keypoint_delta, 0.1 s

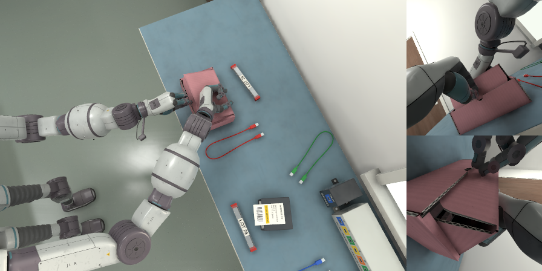R 104 1235 486, 78 54 32, -38 0 92, 20, tips 22 30 153, 22 86 155, 9 54 93. L -55 1222 457, 75 59 31, -55 81 -22, 0, tips 20 -49 153, 26 -65 154, 9 -55 84. Base. Camera 2123, 1 97 25, 100 -1 0

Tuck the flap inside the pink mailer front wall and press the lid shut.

R501506499498498506502497498t501500500i500500500m499500499 L502500501500500499500500499t501497499i500500500m500500500 B500500500
